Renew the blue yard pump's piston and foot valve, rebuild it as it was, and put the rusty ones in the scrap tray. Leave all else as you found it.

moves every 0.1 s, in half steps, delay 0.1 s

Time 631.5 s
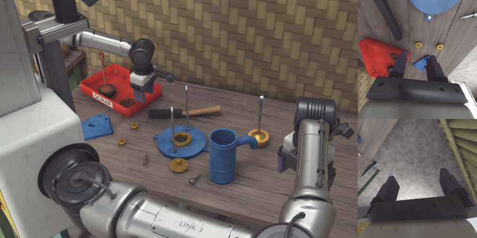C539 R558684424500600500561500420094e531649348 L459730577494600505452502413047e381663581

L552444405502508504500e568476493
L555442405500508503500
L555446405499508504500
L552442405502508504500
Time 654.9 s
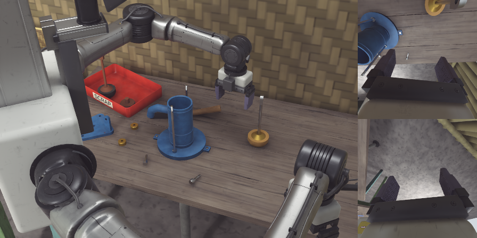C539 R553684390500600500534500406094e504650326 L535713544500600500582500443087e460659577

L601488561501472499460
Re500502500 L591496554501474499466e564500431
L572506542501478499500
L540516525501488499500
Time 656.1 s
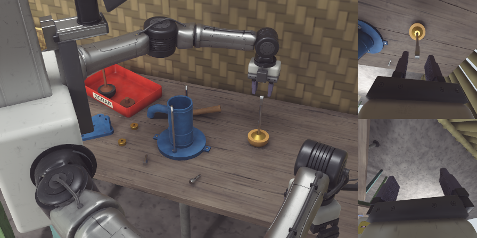C539 R553684390500600500534500406094e504650326 L558716557500600500595500468040e476662559

L499548499500488500500
L499542499
L500528500
L500514500
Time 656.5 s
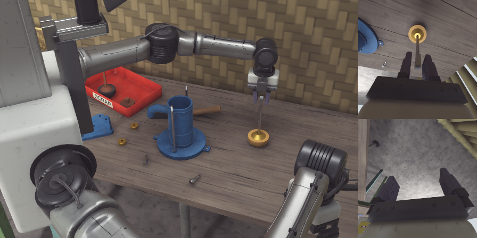C539 R553684390500600500534500406094e504650326 L558725557500600500597500475027e477667558

hold
hold
L500500500500500500473
hold
hold
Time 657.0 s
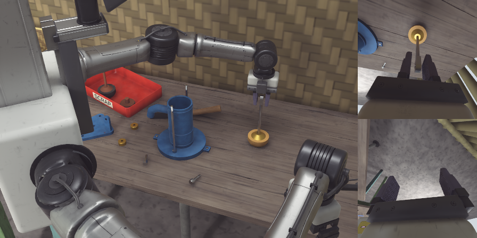C539 R553684390500600500534500406094e504650326 L558726557500600500597500475027e477668558

hold
hold
hold
L500498500
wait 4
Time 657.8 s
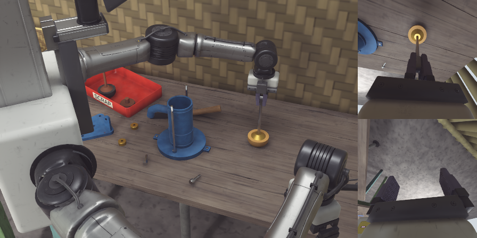C539 R553684390500600500534500406094e504650326 L558727557500600500597500475010e477668558

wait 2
L501484501
L501464501
L503432500e495458509
L503406500e499446510
L503394503e496444507
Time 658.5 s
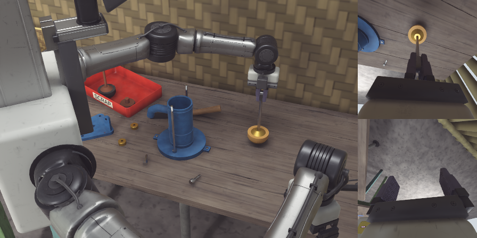C539 R553684390500600500534500406094e504650326 L558720557500600500597500474010e477664559

L501402501e497450503
L501426501
L501454501
L501478501
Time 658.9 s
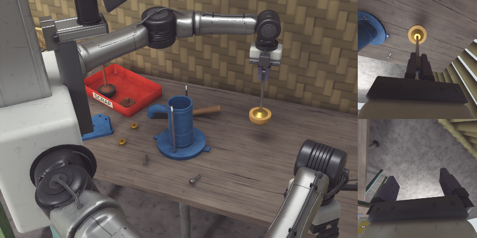C539 R553684390500600500534500406094e504650326 L558700557500600500597500474010e476654559

hold
hold
L500496500
B500500501
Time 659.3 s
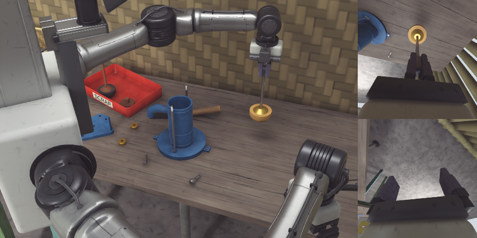C539 R553684390500600500534500406094e504650326 L558698557500600500597500475010e476653559

B498498510
B495495526
B492491543
B490489555
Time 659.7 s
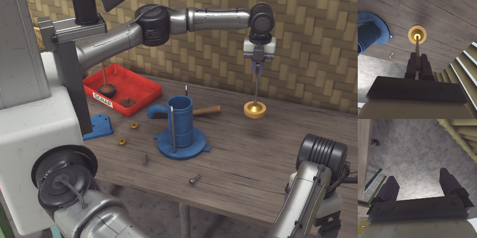C539 R555684396500600500539500408094e508650328 L551698563500600500598500480010e471653560

B488488562
B487489563
B487491558
B489493548
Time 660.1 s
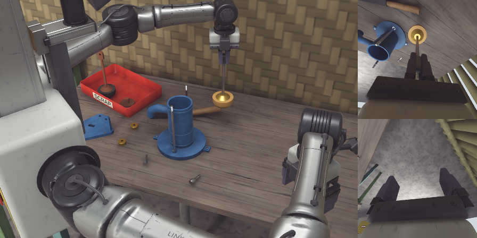C539 R558684417500600500555500417094e524650341 L524698580500600500600500498010e447653563

B493495532
B497498514
hold
hold
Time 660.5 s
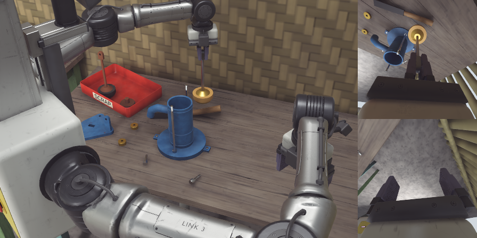C539 R558684426500600500562500421094e532650350 L510698586500600500600500506010e432653563

hold
hold
L500484500500508500500
L500470500500518500500
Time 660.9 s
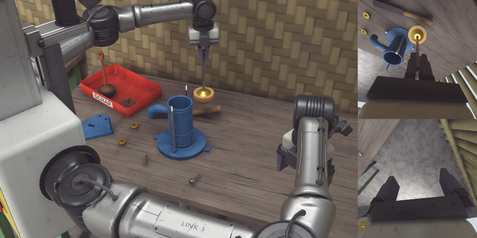C539 R558684426500600500562500421094e532650350 L511698586500600500600500505010e432653563

L500448500500534500500
L501430499501550499500
L497408492501572499500
L491396486500588500500
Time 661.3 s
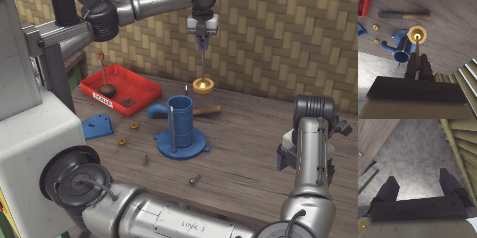C539 R558684426500600500562500421094e532650350 L510686586500600500597500474010e433648562

L480398477500596500500e482448503
L472412465499600499500e465454512
L457440446500600500500e445470526
L445470427500600500500e433490537
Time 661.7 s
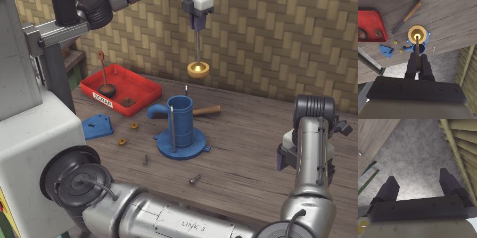C539 R558684426500600500562500421094e532650350 L505666579500600500554500416010e428638563

L436502416500598500500e430508540
L436526416500592500500e437518535
L451544435499580501500e455530527
L471548461499562501500e474530517
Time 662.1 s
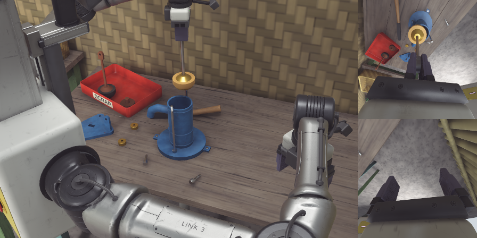C539 R558684426500600500562500421094e532650350 L492668561500600501485501401010e414639571

L488542484499536501500e486522509
L498530496499514501500e493516505
L501514501500504500500e499508501
L501502501e500500500
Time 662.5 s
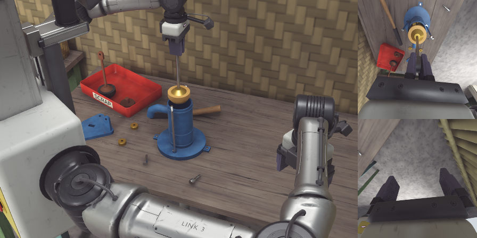C539 R558684426500600500562500421094e532650350 L489677558500600500462500407010e410644574

hold
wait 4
L501498501
hold
hold
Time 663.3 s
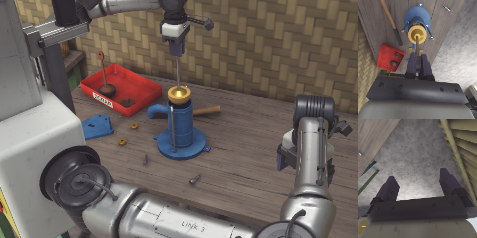C539 R558684426500600500562500421094e532650350 L489677558500600500462500408010e410644574

hold
L500504500
L500514500
L500526500
L500534500499500501500
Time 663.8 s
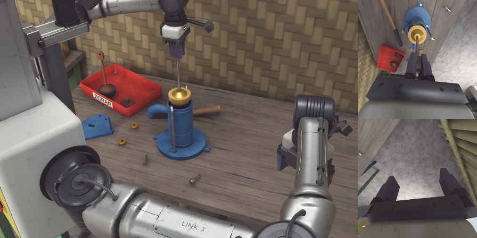C539 R558684426500600500562500421094e532650350 L489679558500600500462500408010e410646574

L500552500
L500566500
L500578500
L500582500e497538503
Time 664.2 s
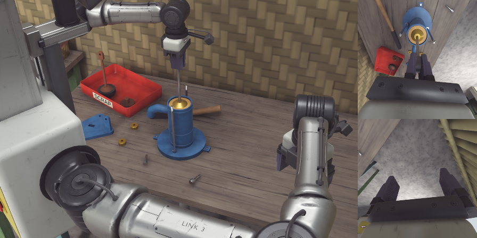C539 R558684426500600500562500421094e532650350 L489691558500600500462500408010e410652575

L500578500e499534501
L499564501e500526500
L500544503e504520498
L501524501e504510498
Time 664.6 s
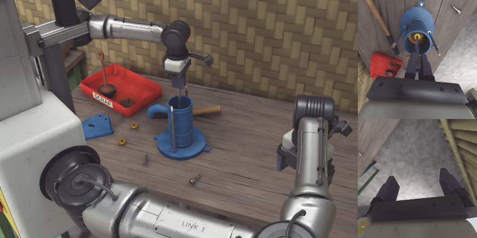C539 R558684426500600500562500421094e532650350 L489709558500600500462500408010e409660575

L501508501
hold
hold
L500500500500500500516
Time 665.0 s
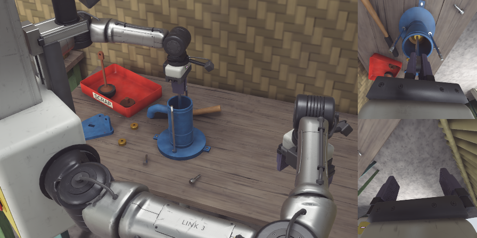C539 R558684426500600500562500421094e532650350 L489713558500600499462499408010e410661575

L500500500
hold
hold
hold
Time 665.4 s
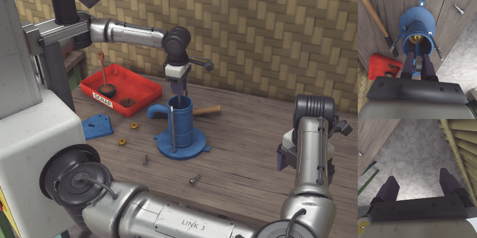C539 R558684426500600500562500421094e532650350 L489712558500600499462499408024e410661575

hold
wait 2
L500490500
L500474500
L500450500
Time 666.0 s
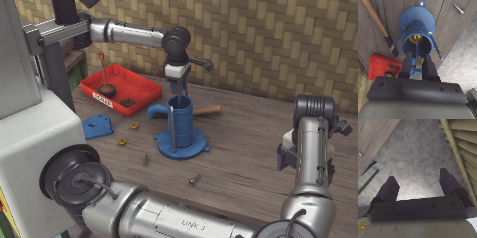C539 R558684426500600500562500421094e532650350 L489712558500600499462499408026e410661575

L492438503500500500514
L455464514
L416506525
L397538532e400512526
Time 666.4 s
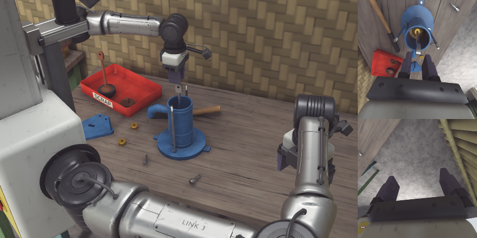C539 R559684426500600500562500421094e532650350 L486702559500600499462500408026e405657577

L396550530
L400556529
L403558528
L403560528
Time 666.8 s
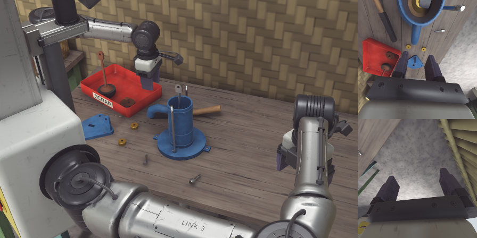C539 R558684426500600500562500421094e532650350 L463712566500600500462500408040e383661581

L403562528
L404564530
L407564527
L409568527
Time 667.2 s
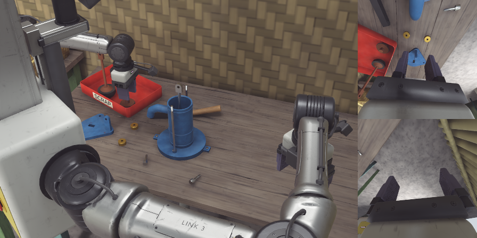C539 R558684426500600500562500421094e532650350 L441725572500600499462499408040e361665579

L415570526
L435568519
L458562511
L482548505501498499500
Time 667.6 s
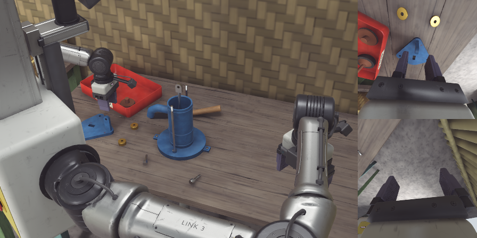C539 R558684426500600500562500421094e532650350 L423741577500600499462499408040e346668575

L496530502
L500514500
hold
hold
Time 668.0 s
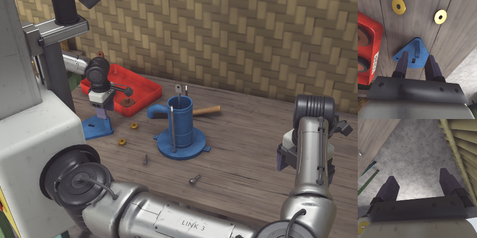C539 R558684426500600500562500421094e532650350 L421748578501600500463500407040e346670574

L501514501501500501487
L501530501e514506505
L501550499e519510506
L500562500
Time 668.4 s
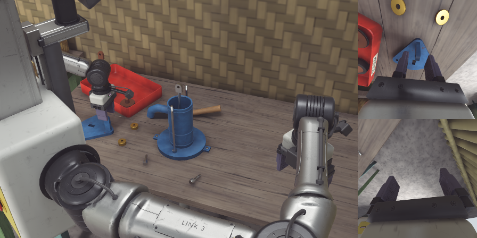C539 R558684426500600500562500421094e532650350 L421752578500600500463500407035e347670575

L500554500
L500534500
L500516500
hold
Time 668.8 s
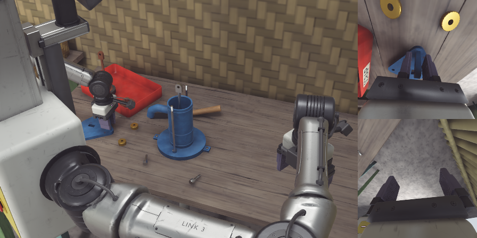C539 R558684426500600500562500421094e532650350 L421762578500600500463500407027e351674576

hold
L500500500500500500473
hold
hold
hold
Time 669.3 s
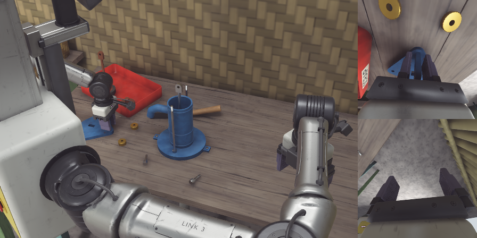C539 R558684426500600500562500421094e532650350 L421763578500600500463500407023e351674576

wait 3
L500500500500500500500
hold
hold
L500488500
L500470500
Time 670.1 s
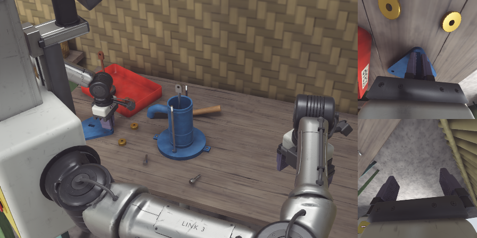C539 R558684426500600500562500421094e532650350 L421763578500600500462500407010e351674576

L508442499
L521414497
L543398490
L564394482
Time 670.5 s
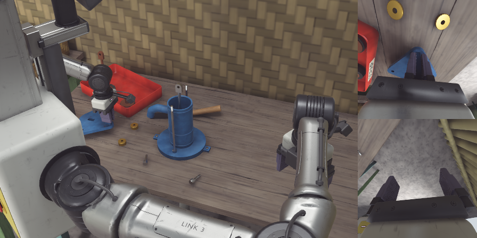C539 R558684426500600500562500421094e532650350 L423752577501600500463500407010e349671575

L578398478e552476517
L585400477e569472519
L586404475
L588408474
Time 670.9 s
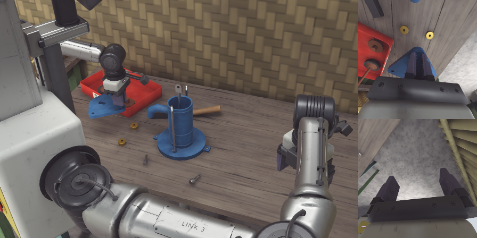C539 R558684426500600500562500421094e532650350 L439731572501600500463500407010e359666579

L589410472
L591412473
L591412473
L592414472
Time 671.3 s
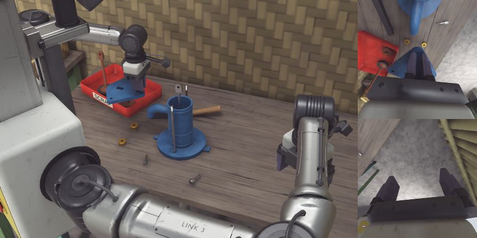C539 R558684426500600500562500421094e532650350 L458711566500600500463500407010e378661581

L593416470e601456485
L596418470e602454478
L599424470e603460471
L602432470e605464463
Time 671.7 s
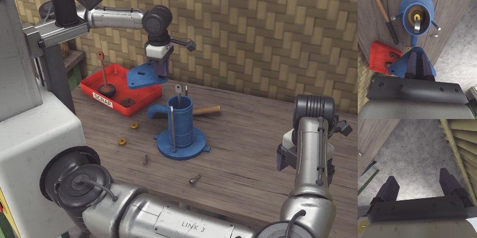C539 R558684426500600500562500421094e532650350 L479693559501600499463500407010e399653578

L607452467e608472454
L604478467e605484448
L575522476e570510463
L539556489e534528482
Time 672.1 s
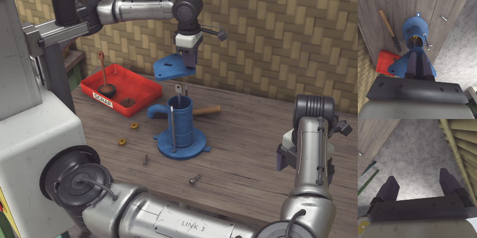C539 R558684426500600500562500421094e532650350 L502684552501600499462500407010e422647569

L511558499e512526495
L500538503e500516500
L497514503e500504500
hold
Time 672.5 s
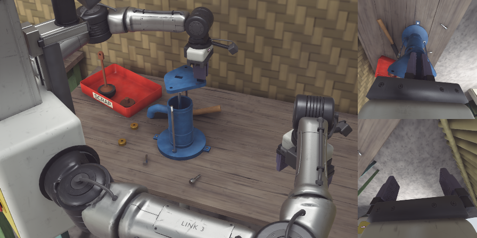C539 R558684426500600500562500421094e532650350 L507695550501600499462500407010e427653567

hold
L499496501502502504500
hold
hold
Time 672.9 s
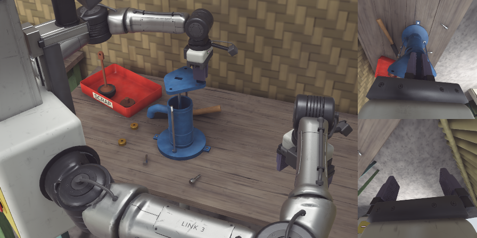C539 R558684426500600500562500421094e532650350 L507695551501600500462500408010e426653567

L501502501
L500508500502498504500
L500510500
L499508501
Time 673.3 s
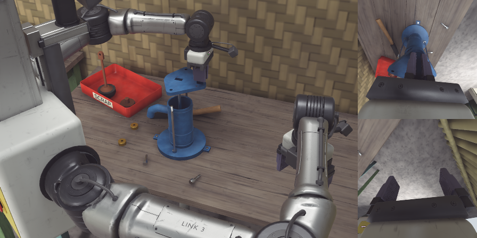C539 R558684426500600500562500421094e532650350 L507697551500600500462500407010e427653567

L500504503
hold
hold
hold
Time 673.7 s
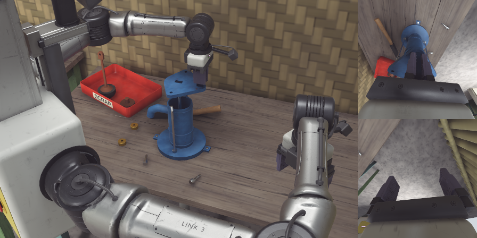C539 R558684426500600500562500421094e532650350 L507699551500600500462500407010e427655567

L500508500
L499524501
L499536501
L499540501
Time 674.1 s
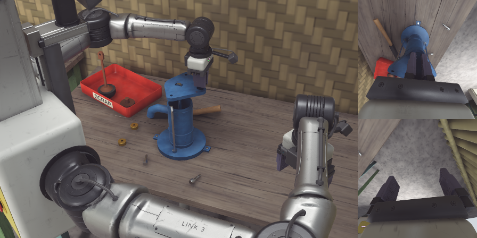C539 R558684426500600500562500421094e532650350 L507703551500600500462500407010e427656567

L500534500
L499522501
L501508501
hold
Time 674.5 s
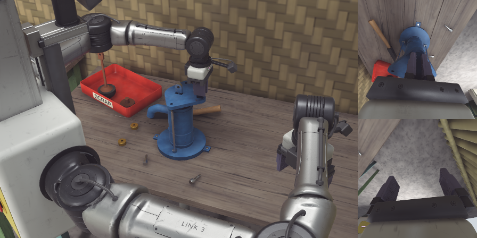C539 R558684426500600500562500421094e532650350 L507710551500600500462500407010e427661567

hold
L499494501
L499496501
L499508501
L501520501
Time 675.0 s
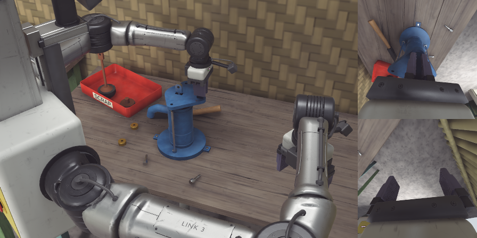C539 R558684426500600500562500421094e532650350 L507710551500600500462500407010e427661567

L500524500e499508499
L500522500e503508497
L500510503e499502499
L501500501e499498499
